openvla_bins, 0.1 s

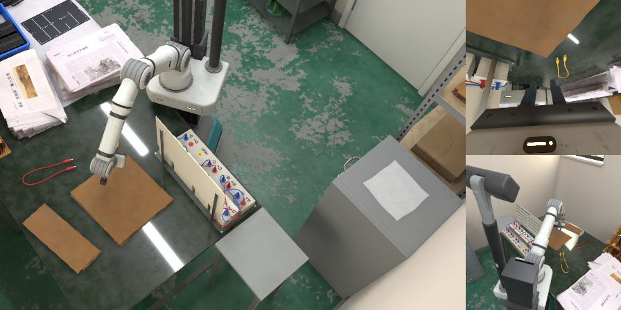R -489 -5 1943, 4 -22 98, -98 -19 0, 28. Base. Camera 1888, 10 -49 -87

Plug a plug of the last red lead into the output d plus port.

128 128 128 128 128 128 64 138 128 128
